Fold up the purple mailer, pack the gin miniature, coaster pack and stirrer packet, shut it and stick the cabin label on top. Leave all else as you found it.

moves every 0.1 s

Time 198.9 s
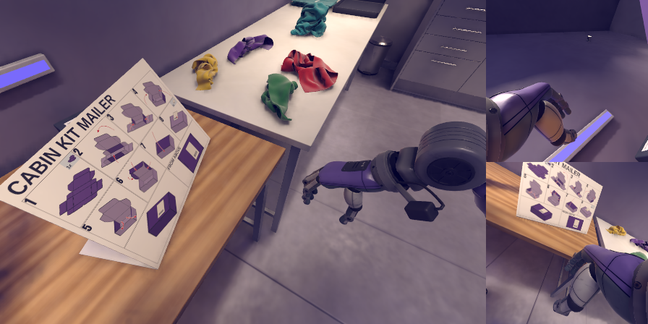C550 R542602303499599488424507565063t515508624i521586625m504586626r488586622e619550247 L365567317457532584497593463032t515477624i521430625m504430625r487430621e394575193 E500549

R500520500e501524500 L500519500e515539504
R500521501501500500500e500525500 L500521500e520544506
R500521500e500524500 L500520500501500500500e522546509
R500520500e500524500 L500520500e524546511
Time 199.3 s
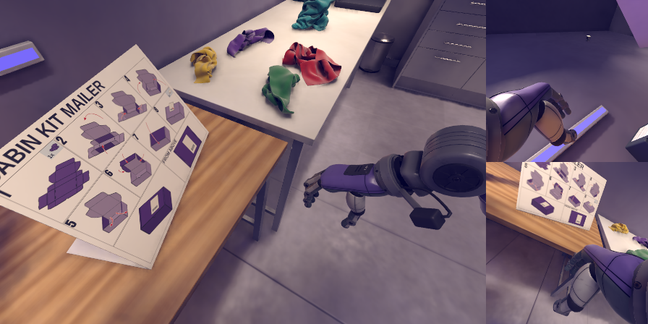C550 R542601301499599489424506565063t515508624i521586625m504586626r488586622e619551244 L365566314457531585497593464032t515477624i521430625m504430625r487430621e402583193 E500549

R500519500e500523500 L500519500e523544512
R500521501e500524500 L500521500e522541513
R499520500e500524500 L499521500e514533509
R496499498e500498500 L496500499500500500500
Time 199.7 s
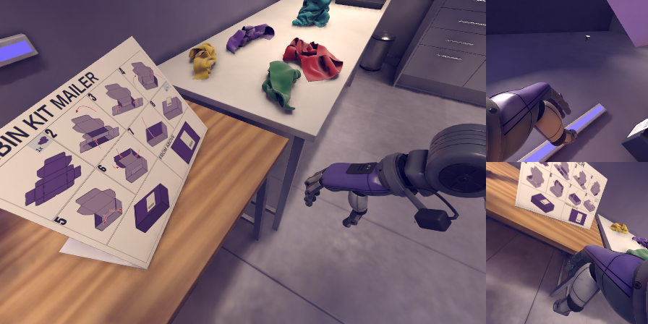C550 R542599301499600491424505565063t515508624i521586625m504586626r488586622e619553243 L365566314457531585497593464032t515477624i521430625m504430625r487430621e407589195 E500549

hold
R501504500
hold
L500501500
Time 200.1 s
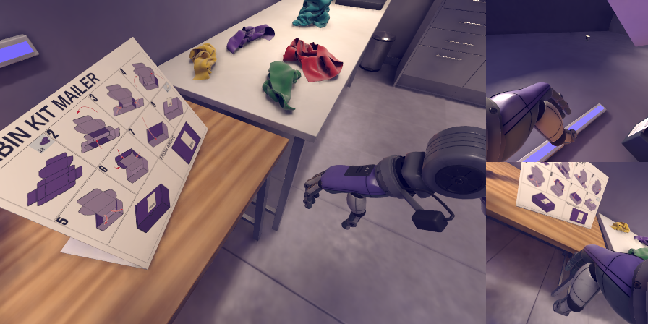C550 R542601301499599489424506565063t515508624i521586625m504586626r488586622e619553244 L365566314457531585497593464032t515477624i521430625m504430625r487430621e407590196 E500549

Le492493495
Le483483491
Le475472487
Le471465488
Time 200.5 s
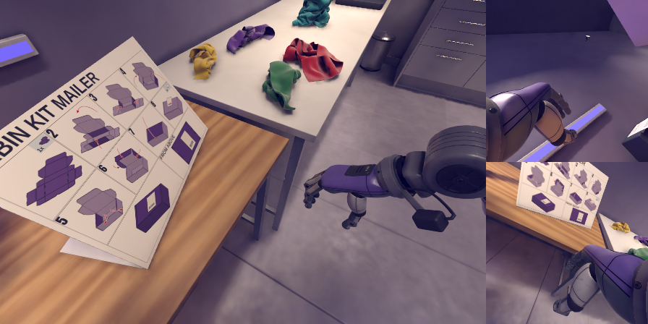C550 R542600301499599489424506565063t515508624i521586625m504586626r488586622e619553244 L365566314457531585497593464032t515477624i521430625m504430625r487430621e402584193 E500549

Le469459490
Le469457494
Le471456498
Le474458503
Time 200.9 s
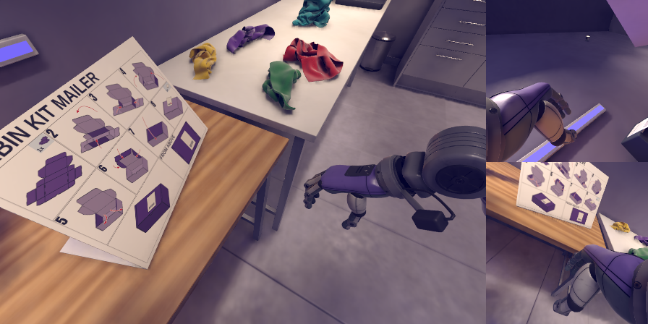C550 R542600301499599489424506565063t515508624i521586625m504586626r488586622e619553244 L365566314457531585497593464032t515477624i521430625m504430625r487430621e389566190 E500549

Le476457507
Le478458510
Le481460513
Le484463514
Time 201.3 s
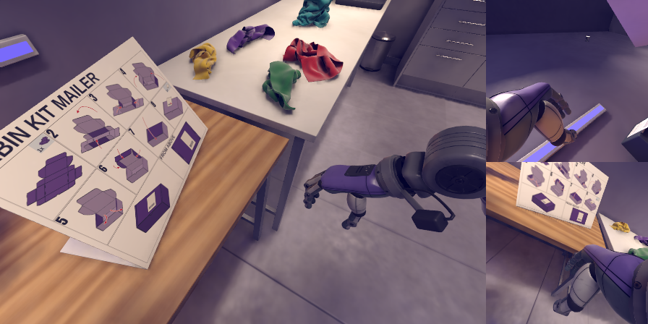C550 R542600301499599489424506565063t515508624i521586625m504586626r488586622e619553244 L365566314457531585497593464032t515477624i521430625m504430625r487430621e380550194 E500549

Le487467515
Le491476512
hold
hold
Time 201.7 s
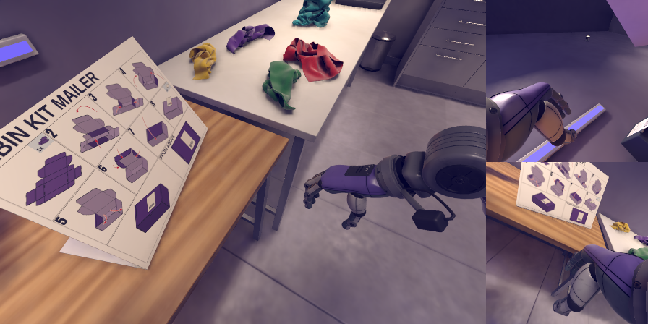C550 R542600301499599489424506565063t515508624i521586625m504586626r488586622e619552244 L365566313457531585497593464032t515477624i521430625m504430625r487430621e376540198 E500549

hold
hold
L501517522489502491500e497506512
L502534543480504483500e491502532
L504540554476505479500e487492549
